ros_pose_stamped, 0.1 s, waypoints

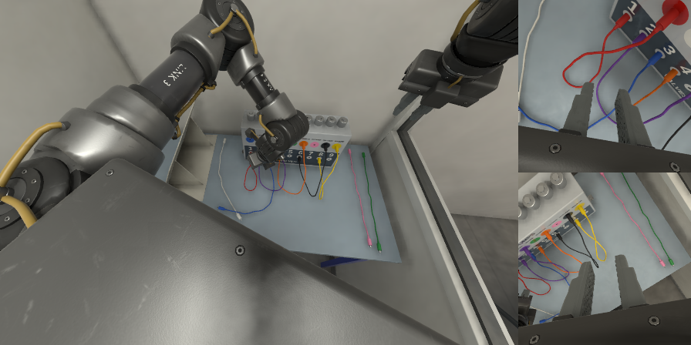R 546 -109 1353, 34 0 -94, 0 -100 0, 25. L 458 214 1052, 26 32 -91, 83 -56 4, 25. Base. Head 28 58. Camera 110 33 1608, 46 25 -85, 47 -88 0
right_pose: {position: {x: 0.5458, y: -0.1093, z: 1.3531}, orientation: {x: -0.985, y: 0.003, z: -0.173, w: 0.001}}
right_gripper: {position: 0.0247}
left_pose: {position: {x: 0.4580, y: 0.2144, z: 1.0519}, orientation: {x: -0.862, y: -0.462, z: -0.194, w: 0.082}}
left_gripper: {position: 0.0253}
base: {forward: 0.0000, left: 0.0000, turn_left: 0.000}
head: {pan: 0.489, tilt: 1.018}

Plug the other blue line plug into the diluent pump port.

right_pose: {position: {x: 0.5454, y: -0.1105, z: 1.3532}, orientation: {x: -0.985, y: -0.001, z: -0.175, w: 0.002}}
left_pose: {position: {x: 0.4026, y: 0.2342, z: 1.0255}, orientation: {x: -0.805, y: -0.555, z: -0.168, w: 0.128}}
head: {pan: 0.489, tilt: 1.015}
